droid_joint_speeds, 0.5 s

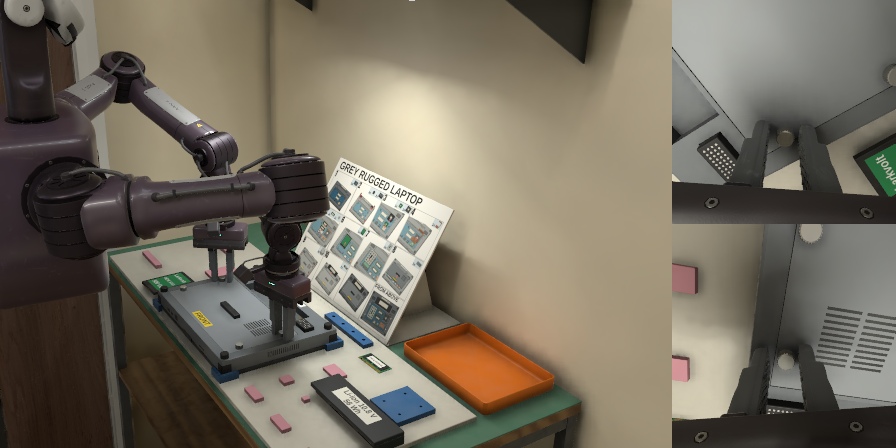R joints 98 23 -111 101 -71 3 148, 446 -69 841, 0 0 -100, -32 95 0, 22. L joints 111 46 -128 114 -64 4 -148, 424 212 841, 0 0 -100, -84 54 0, 23. Torso joints 685. Base. Camera -70 -1274 1564, 43 83 -36, 89 -46 1

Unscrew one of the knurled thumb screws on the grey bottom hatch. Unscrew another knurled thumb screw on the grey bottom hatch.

[-0.06, 0.01, 0.07, -0.02, -0.06, -0.04, 0.46, 1.00, 0.03, -0.01, -0.04, 0.00, 0.03, 0.01, -0.48, 1.00, 0.000, 0.000, 0.000, 0.000]
